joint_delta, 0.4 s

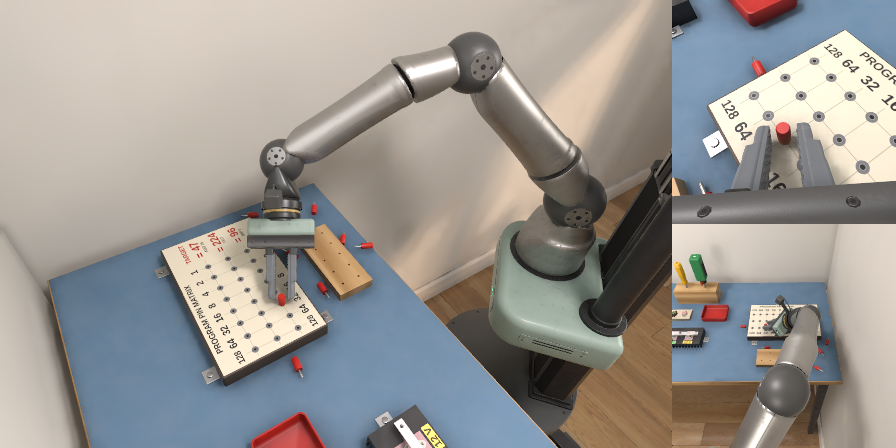R joints -7 40 28 83 38 59 -103, 517 409 868, -27 72 -64, 94 35 0, 20. Torso joints 331. Base. Camera 299 847 1499, 20 -69 -70, -95 -31 3

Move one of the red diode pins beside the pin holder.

R500492500494498510509505 B500500500
